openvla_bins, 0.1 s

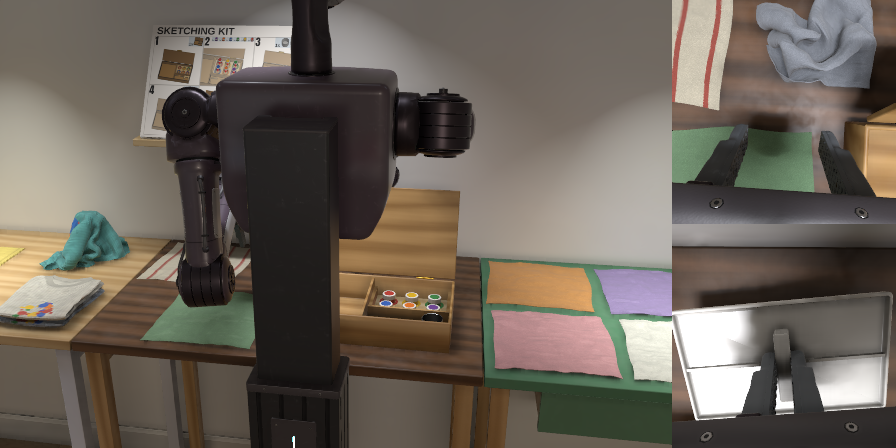R 124 61 1926, 2 90 44, 100 2 -8, 11. L -193 44 1740, 9 75 65, 97 7 -21, 60. Base. Camera 814, -1 -93 -36

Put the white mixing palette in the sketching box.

144 128 124 128 125 127 18 128 128 128 128 128 128 139 128 128 128
